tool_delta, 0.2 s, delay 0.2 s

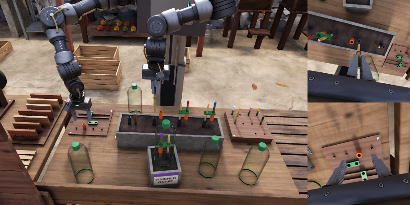R -350 821 874, 0 100 0, -100 0 5, 62. L 15 607 824, -1 100 1, -100 -1 4, 7. Base. Camera 1689, 1 63 77, 100 -2 0

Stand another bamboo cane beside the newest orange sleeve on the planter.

R500500505500500500500 L500499500500500500497
